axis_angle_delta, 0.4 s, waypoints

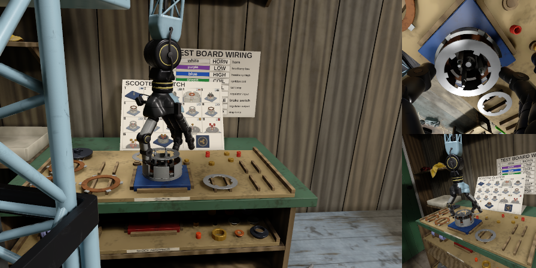R 527 -66 108, 1 0 -100, 89 -46 1, 98, tips 0 -63 176, 30 100 173, 0 58 178, -30 100 174. Camera -281 -303 405, 95 15 -28, 16 -99 4

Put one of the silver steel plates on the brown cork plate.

position: 0.2 0.0 -0.6; gripper: 8.3; thumb: 0.0 0.6 0.0; index: 0.0 0.0 0.0; middle: 0.0 -0.9 0.0; ring: 0.0 0.0 0.0
